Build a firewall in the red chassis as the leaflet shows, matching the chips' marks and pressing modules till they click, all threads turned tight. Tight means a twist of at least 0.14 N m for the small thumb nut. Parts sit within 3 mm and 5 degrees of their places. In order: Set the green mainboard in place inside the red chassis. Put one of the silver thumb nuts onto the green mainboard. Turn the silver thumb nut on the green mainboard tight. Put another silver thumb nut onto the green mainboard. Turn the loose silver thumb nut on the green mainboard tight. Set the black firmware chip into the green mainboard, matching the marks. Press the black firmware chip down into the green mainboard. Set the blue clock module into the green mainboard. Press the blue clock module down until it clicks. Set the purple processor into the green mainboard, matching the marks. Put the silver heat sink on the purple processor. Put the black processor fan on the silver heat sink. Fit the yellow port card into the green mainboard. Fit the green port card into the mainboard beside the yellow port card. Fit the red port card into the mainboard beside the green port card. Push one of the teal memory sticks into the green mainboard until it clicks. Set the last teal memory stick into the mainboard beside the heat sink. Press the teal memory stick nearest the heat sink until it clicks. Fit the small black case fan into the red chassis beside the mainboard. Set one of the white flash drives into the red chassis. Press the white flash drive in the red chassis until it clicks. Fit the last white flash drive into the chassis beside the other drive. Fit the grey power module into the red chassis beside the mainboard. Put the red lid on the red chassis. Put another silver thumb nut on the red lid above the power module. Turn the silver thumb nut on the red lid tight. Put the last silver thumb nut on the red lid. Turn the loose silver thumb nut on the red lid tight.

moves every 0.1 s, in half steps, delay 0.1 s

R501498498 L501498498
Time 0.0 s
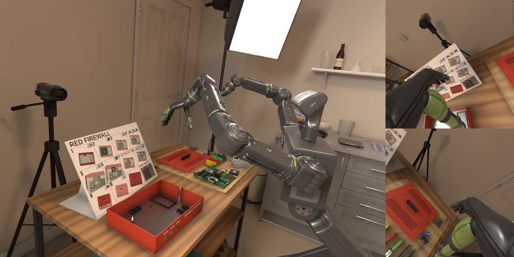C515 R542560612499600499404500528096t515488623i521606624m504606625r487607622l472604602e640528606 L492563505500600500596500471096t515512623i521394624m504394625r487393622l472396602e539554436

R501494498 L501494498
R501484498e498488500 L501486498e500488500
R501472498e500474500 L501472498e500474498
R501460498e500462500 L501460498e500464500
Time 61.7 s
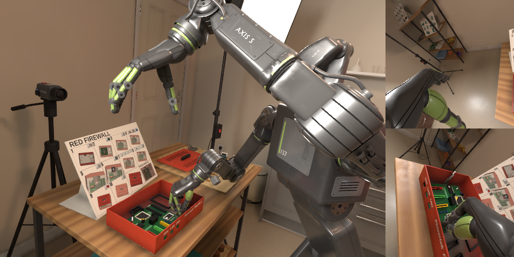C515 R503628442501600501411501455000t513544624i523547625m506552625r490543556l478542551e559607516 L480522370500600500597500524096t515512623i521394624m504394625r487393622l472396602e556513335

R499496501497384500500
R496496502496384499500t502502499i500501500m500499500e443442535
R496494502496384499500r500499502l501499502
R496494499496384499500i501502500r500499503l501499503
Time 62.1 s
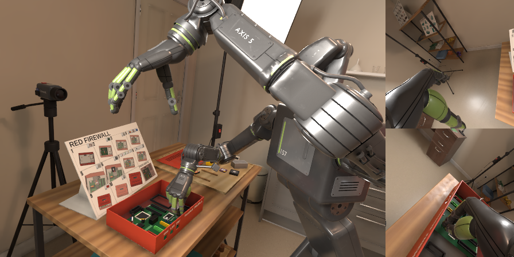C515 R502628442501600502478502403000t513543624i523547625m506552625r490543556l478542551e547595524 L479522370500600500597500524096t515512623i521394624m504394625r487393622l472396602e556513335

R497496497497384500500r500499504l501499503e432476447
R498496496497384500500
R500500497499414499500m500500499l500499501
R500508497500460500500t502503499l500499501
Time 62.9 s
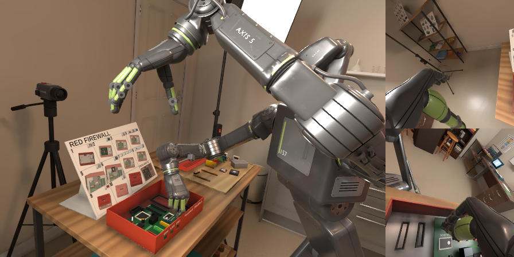C515 R502628442500600500534500406000t512542624i523546624m506552624r490541561l478540555e541593520 L480522370500600500597500524096t515512623i521394624m504394625r487393622l472396602e556513334

R504510504500618500500i499499499e572530540
R504510504500616500500i499497499r500501497l500500498e568540515
R506510503500616500500l500501498e563552485
R506510503501616499500r500501498e556562454
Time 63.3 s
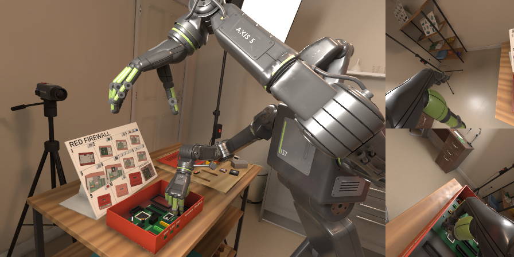C515 R502629441500600500452499413000t512543624i523546624m506552624r490542558l479541553e555601524 L480522369500600500597500524096t515512623i521394624m504394625r487393622l472396602e556513335

R504510501501618499500r500501498
R504510501501620499500i499499499l500501499
R504510501500620500500
R504510501501620499500
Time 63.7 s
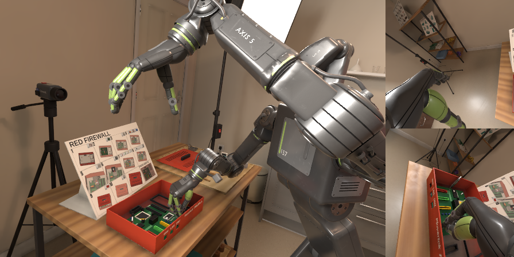C515 R503629441500600499402500480000t513544624i523546624m506552624r490543556l478542551e563614503 L480522369500600500597500524096t515512623i521394624m504394625r487393622l472396602e555513335

R504508501501594499500e502518407
R506508503501548499500e494502462
hold
R506508505500504500500
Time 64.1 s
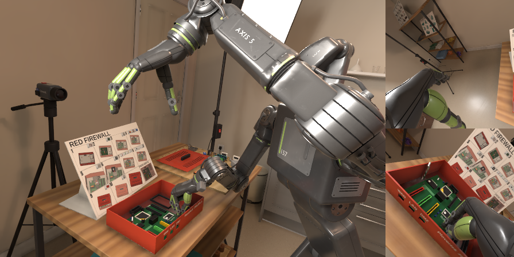C515 R503629441500600500405500532000t512543624i523546624m506552624r490543556l478542551e563616491 L479522369500600500597500524096t515512623i521394624m504394625r487393622l472396602e556513335

hold
hold
R504500504
R503494506500494497500
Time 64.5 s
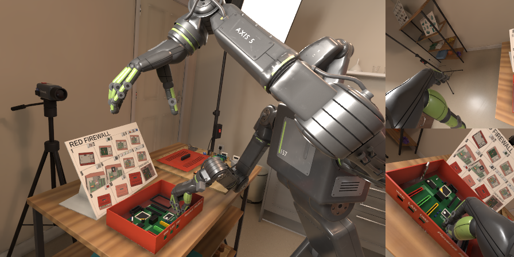C515 R503629441500600500406500533000t512543624i523546624m506552624r490543556l478542551e563616491 L480522369500600500597500524096t515512623i521394624m504394625r487393622l472396602e556513334

R502494507499452499500
R500496506499408501500m499495498
R500496506499388501500t504510497
R500496506497384500500e472446621
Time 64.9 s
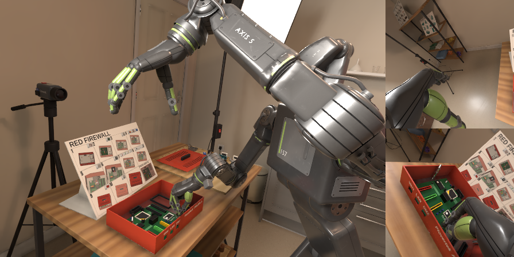C515 R503629441501600501401501488000t512543624i523546624m506552625r490543556l478542551e561611508 L480522369500600500597500524096t515512623i521394624m504394625r487393622l472396602e556513334

R500496503497384500500
R499496501497384500500t504510497i500500499m500496499
R497496500496386499500t503506498i500501500m500498499
R496496502496388499500t503503499i501503501m501500500r500499501l501499501e447448519
